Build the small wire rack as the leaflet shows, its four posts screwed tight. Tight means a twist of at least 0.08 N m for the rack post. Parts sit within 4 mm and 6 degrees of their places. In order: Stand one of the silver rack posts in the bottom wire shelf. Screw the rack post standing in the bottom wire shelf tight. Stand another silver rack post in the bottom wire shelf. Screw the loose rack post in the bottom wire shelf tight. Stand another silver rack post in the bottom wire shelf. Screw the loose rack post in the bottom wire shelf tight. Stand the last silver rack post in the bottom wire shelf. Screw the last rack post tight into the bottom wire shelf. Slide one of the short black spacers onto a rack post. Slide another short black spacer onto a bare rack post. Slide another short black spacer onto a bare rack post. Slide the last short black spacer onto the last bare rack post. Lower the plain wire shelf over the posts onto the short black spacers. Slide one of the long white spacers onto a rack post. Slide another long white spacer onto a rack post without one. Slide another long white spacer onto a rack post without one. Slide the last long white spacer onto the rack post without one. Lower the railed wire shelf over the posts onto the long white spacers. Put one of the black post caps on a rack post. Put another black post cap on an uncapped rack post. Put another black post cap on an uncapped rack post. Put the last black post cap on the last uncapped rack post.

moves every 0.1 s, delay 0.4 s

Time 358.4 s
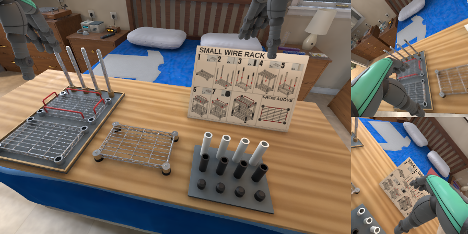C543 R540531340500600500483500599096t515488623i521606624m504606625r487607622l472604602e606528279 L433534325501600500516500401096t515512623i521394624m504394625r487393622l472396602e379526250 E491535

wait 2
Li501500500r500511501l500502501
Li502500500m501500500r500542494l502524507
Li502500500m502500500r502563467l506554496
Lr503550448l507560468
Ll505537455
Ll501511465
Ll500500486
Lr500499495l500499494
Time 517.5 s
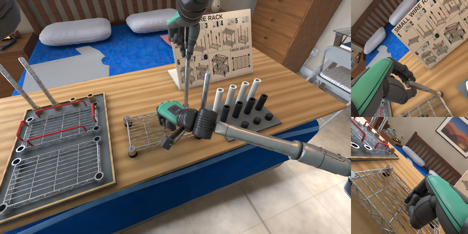C547 R482612343474592530441460570000t521544580i517551625m506544574r490540566l478538560e584570273 L504559370499600499517499402007t515466624i524440626m506446625r490460564l479461558e441504297 E506539

L500501504499548499500t500490497i499509497m500504498r500500497l500500498e492526505
L499501504500548499500l500499498e503526507
Ri500500499 L500501503500542499500t500489497r500499498l500499498e512522507
L500501503500533499500t500492497i498507498m500502499
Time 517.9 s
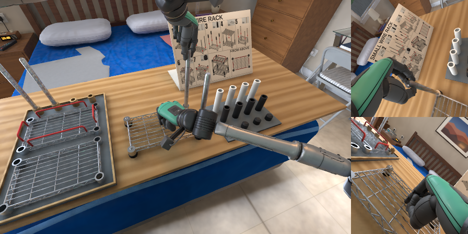C547 R482612343474592530441460570000t521544580i517550625m506544574r490540566l478538560e584570273 L505559371499600500452499413006t515465624i524440626m506447625r490460561l479460555e426511298 E506539

Lt500497499i499502499m500500501r500500501l500501500
L499501502500502500500t500501500i500499500m500499500l500501501
L499501501500487500500t500502500m500498500
L499501501500476500500t500502500i500499500m500497500
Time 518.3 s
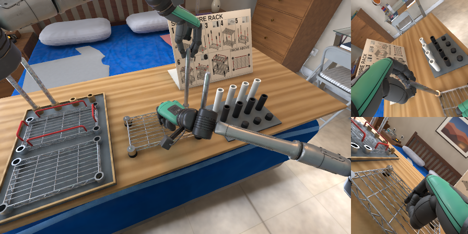C547 R481612343474592530441460570000t521544580i517550625m506544574r490540566l478538560e584570273 L505559371499600500410499456005t515465624i525440625m506448624r490460558l478459553e427520300 E506539

L499501501500464500500t500503500i500498500m500497500e485480493
L499501500500457501500t500505500i500495499m500492500r500500501l501500501
L500501500500453500500i499496500m500490501r500500503l501500503e503468492
L501502500500452500500i499498500r500500504l501501504
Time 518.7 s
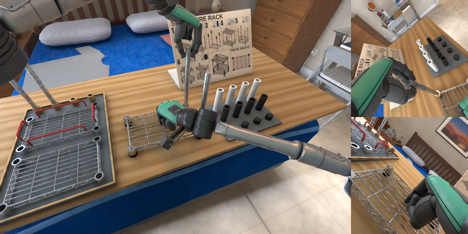C547 R481612343474592530441460570000t521544580i517551625m506544574r490540566l478538560e584570273 L505559371500600500411500454009t515466624i525438626m506447624r490460559l478460553e428522301 E506539

L501501501500451500500r500500504l500501504
L500502501499451500500i500501500m500498500r500500503l500500502e533482498
L500501502500451500500l500500502
L501501502500453501500t500499500i500502500m500501500r500500502
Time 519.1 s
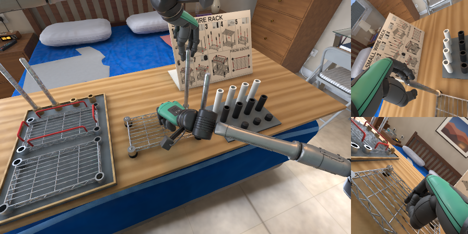C547 R482613344474592530441460570000t521544580i517551625m506544574r490540566l478538560e584570273 L504560371500600500452500412020t515471624i524434625m506437625r490460561l479460555e425513298 E506539

L501500501500459501500t500497500m500502500r500500501e543499499
L501501501499466501500t500499500m500501500
L500501501499477500500t500498500i500502500m500501500
L500502501499487500500t500501500i500501500
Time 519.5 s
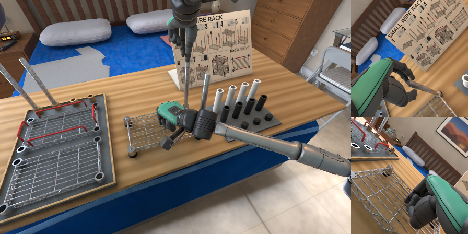C547 R482613343474592530441460570000t521544580i517551625m506544574r490540566l478538560e584570273 L504559371501600500517500402022t515472624i524435625m506435625r490460565l479461559e436505297 E506539

hold
Li500499500
Lm500499500
hold
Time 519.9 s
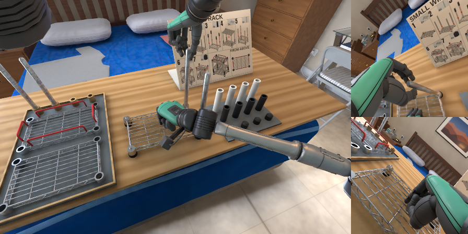C547 R481612343474592530441460570000t521544580i517551625m506544574r490540566l478538560e584570273 L504559370501600500556500417018t515469624i524437625m506436625r490460566l479461559e450505296 E506539

Lt500499500i500503500m500502500
L501501502t500496500i500505500m500504500
Li500505500m500505500
Ri500499499 L501502503500501500500i500506500m500505500
L500502503500502500500t500497500i500501499m500505500
L500501502500504500500t500502500m500505500
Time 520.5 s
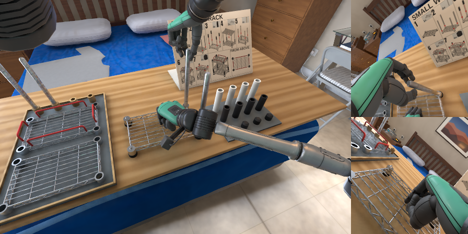C547 R482612343474592530441460570000t521544580i517551625m506544574r490540566l478538560e584570273 L505559370500600500558500418017t515470624i524438626m506437625r490460566l479461559e452506296 E506539

L500501502500507500500m500505500
L499501502499516500500t501500500m500501500
L499501502499526500500t500495499i499502500m500501499e473494500
R502517500 L499501502499536499500t500493499i499503500r500500497l501500498
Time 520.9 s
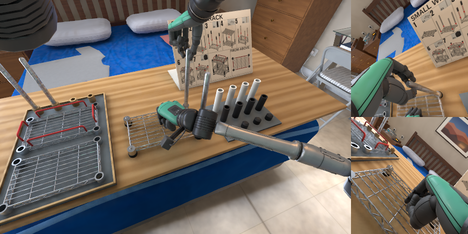C547 R482612343474592530441460570000t521544580i517551625m506544574r490540566l478538560e584570273 L505559371500600500556500417010t515467624i524441626m506444625r490460566l479461559e452506296 E506539

R502516500 L499501503500544499500m500502499
L499501503500548499500t500494499i499504499m500503499r500500497l501500497e458506500
L499501503500548499500t500493498i499505498m500503498r500500497l501500497
L500501503499548499500t500491497i499506498m500503498r500500497
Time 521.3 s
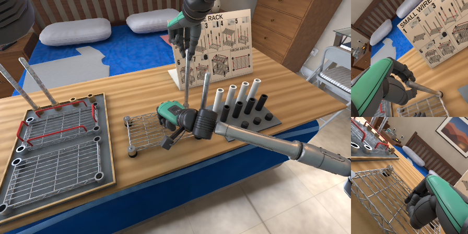C547 R482612343474592530441460570000t521544580i517551625m506544574r490540566l478538560e584570273 L505559371499600499532500405009t515467624i524440625m506445625r490460566l479461559e445504297 E506539

L500502504499549499500t500490497m500504498r500500497l500500498
L499501504500549499500t500490497i499507498r500500497l500500498
L499501504500547499500l500500498
L500501504500541499500t500489497i499508498m499505498r499499498l500499498e513521507
